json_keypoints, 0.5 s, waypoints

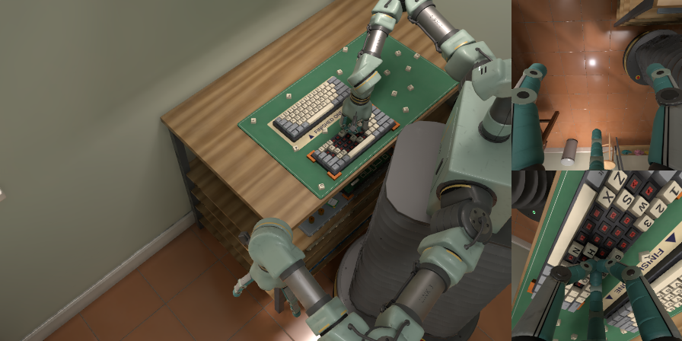R 347 -216 49, 1 0 -100, 90 -43 1, 0, tips 0 -8 147, 6 3 146, -8 4 146. L 400 434 245, 0 0 -100, 0 -100 0, 142, tips 0 82 147, 71 -41 147, -71 -41 147. Base. Camera 257 825 1386, 21 -50 -84, -94 -34 -4
{"right": {"points": [345.5, -215.6, 169.4, 338.2, -211.4, 49.2, 356.3, -220.1, 49.5], "thumb": [0.0, -7.7, 147.3], "index": [6.2, 3.4, 146.1], "middle": [-8.4, 3.5, 146.0]}, "left": {"points": [399.9, 434.7, 365.2, 400.1, 353.4, 245.3, 399.9, 515.5, 245.0], "thumb": [0.0, 82.0, 146.6], "index": [71.1, -41.0, 146.5], "middle": [-71.1, -41.0, 146.5]}, "base": [0.0, 0.0, 0.000]}

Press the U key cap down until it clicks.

{"right": {"points": [345.4, -216.4, 161.8, 324.3, -206.2, 41.8, 366.5, -226.5, 41.8], "thumb": [0.0, 11.9, 132.8], "index": [-17.9, -10.1, 125.5], "middle": [17.4, -9.9, 125.4]}, "left": {"points": [402.4, 434.0, 364.7, 402.3, 352.9, 244.7, 402.2, 515.0, 244.7]}, "base": [-0.2, 0.1, 0.001]}
